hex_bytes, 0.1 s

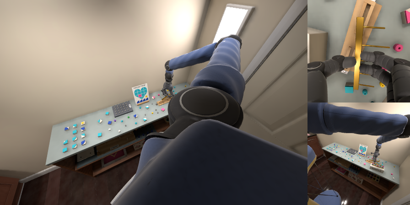R 149 824 831, 3 100 -3, -68 4 74, 7, tips 0 -17 159, 15 12 160, -15 12 160. Base. Head -58 48. Camera 879, 0 75 66, 100 0 0

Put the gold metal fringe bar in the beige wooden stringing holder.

86380C821805808905FFF800800800800800800800800800800800800800800
